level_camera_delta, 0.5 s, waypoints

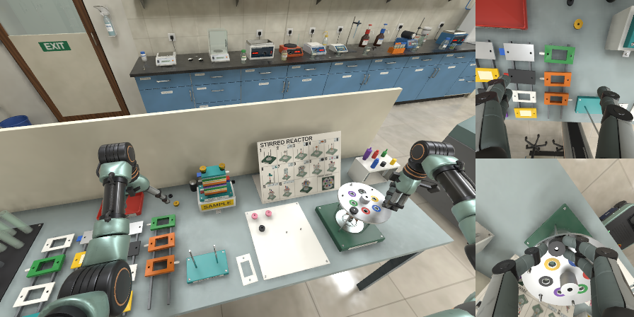R 558 603 426, 0 100 0, -46 0 -89, 22, tips 0 -19 146, 12 20 146, -12 20 147. L -332 592 405, 0 100 0, 98 0 21, 126, tips 0 75 145, 12 -74 147, -12 -74 147. Base. Head -12 42. Camera 795, 0 67 74, 100 0 0

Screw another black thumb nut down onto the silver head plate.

R501501500500524500482t500509497i500495498m500494498 L500500500 B500500500
